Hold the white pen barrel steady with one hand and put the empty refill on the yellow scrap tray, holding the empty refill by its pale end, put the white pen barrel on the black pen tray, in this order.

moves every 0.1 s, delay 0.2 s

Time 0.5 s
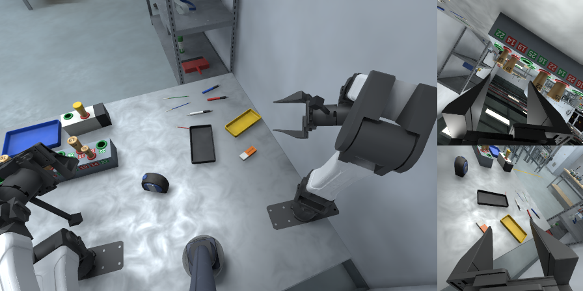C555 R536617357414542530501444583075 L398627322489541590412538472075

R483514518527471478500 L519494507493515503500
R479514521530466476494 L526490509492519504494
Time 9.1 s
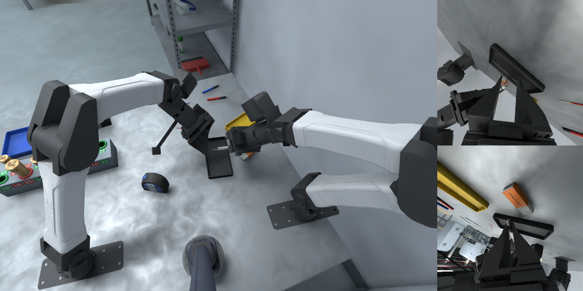C555 R514650351446581523517538409009 L489646344567571479470552580030

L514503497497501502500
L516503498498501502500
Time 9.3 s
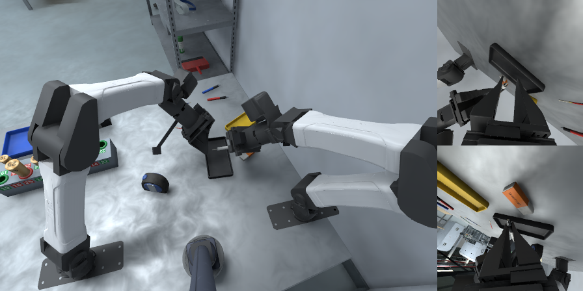C555 R514650351446581523517538409009 L490646344567571479471552580023

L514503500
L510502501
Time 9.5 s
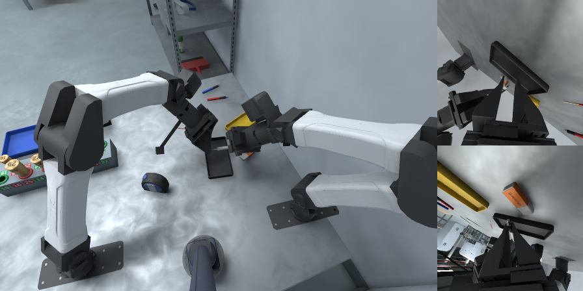C555 R514650351446581523517538409009 L493646344567571477472552580023

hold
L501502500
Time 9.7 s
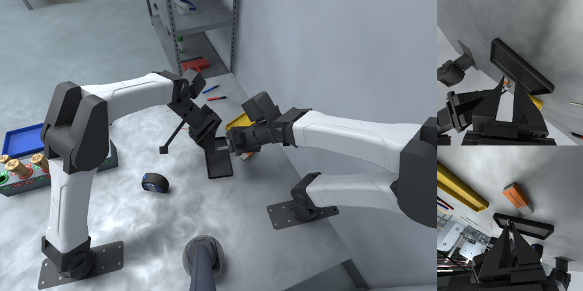C555 R517651354446581523517538409009 L498647346567571477472552581023

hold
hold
